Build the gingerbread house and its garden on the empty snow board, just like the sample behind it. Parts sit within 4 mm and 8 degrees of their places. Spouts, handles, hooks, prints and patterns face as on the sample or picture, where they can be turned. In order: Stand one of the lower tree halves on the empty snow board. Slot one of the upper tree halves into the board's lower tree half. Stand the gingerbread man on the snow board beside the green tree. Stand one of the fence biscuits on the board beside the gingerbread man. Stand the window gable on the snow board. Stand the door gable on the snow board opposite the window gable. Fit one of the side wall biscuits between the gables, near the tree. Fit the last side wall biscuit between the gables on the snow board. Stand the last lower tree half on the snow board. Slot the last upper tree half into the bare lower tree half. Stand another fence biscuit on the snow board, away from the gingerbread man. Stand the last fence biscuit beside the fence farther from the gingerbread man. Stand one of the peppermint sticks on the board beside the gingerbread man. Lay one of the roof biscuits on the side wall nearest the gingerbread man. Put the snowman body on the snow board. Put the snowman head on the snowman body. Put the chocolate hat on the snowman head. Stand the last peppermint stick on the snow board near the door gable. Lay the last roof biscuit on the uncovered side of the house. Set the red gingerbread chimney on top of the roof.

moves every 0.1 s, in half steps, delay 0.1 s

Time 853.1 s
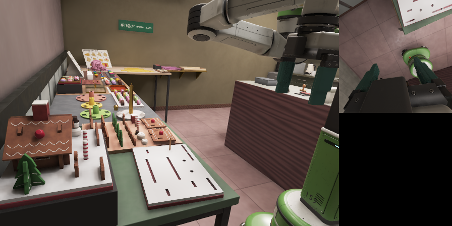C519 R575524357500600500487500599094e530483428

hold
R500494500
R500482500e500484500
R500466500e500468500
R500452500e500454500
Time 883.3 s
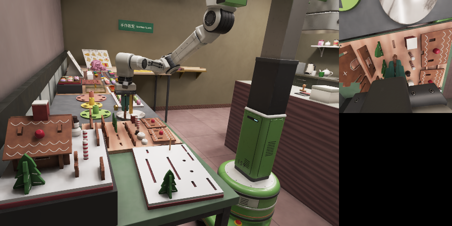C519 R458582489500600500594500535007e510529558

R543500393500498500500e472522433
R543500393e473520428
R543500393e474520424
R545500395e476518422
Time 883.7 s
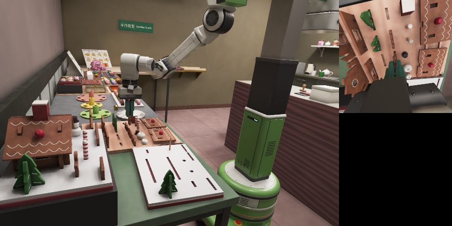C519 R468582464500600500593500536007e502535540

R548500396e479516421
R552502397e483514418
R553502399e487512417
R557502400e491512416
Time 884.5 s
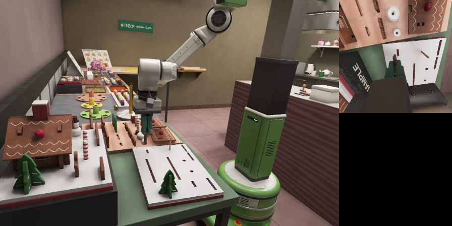C519 R491583422500600500594500534007e499540504

R572504413500504500500e572546403
R577506414498504500500e583542407
R577508418498504500500e586534410
R578508420499506502500e587526414
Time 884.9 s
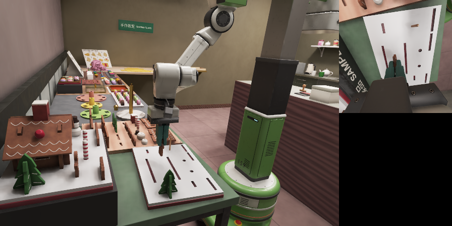C519 R505583406501600500595500532007e510546488

R576506423e586516418
R574506423498504500500e583506423
R573508425500504500500e580500428
R557520444500504500500e562498449
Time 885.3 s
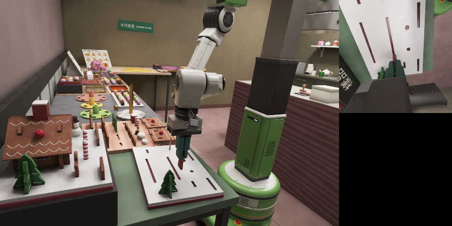C519 R521585390500600500596500529007e528550471

R537532465e539500474
R514526482
hold
hold
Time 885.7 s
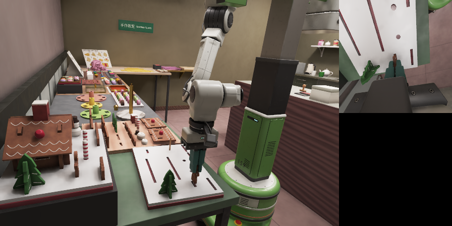C519 R530591381500600501596499527007e537550464

R500498500498500500500
hold
hold
R500502500
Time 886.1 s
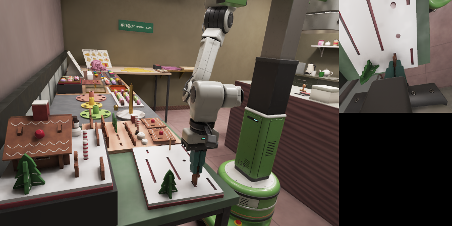C519 R530591381500600500596500527007e537550464

R500506500
R500508502
R500508502
R500508500
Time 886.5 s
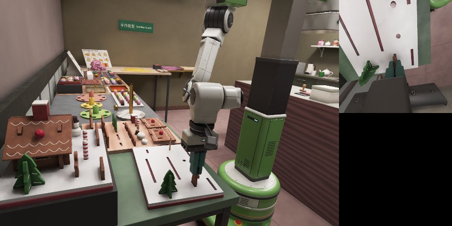C519 R530592381500600500596500527007e537550464

R500508500
R500506500
R500504500
hold
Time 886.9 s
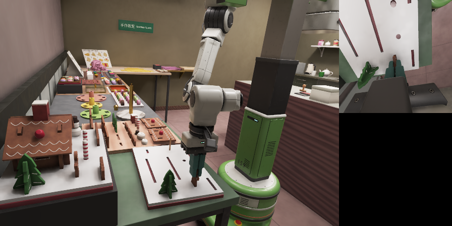C519 R530594381500600500596500527007e537550465

hold
R500498500500500500514
hold
hold
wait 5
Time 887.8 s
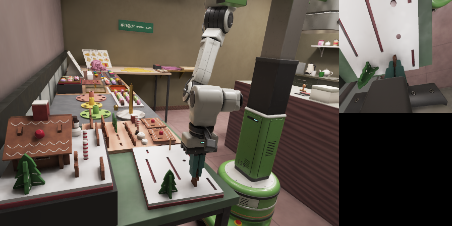C519 R530594381500600500596500527007e537550464

hold
hold
hold
R500482500
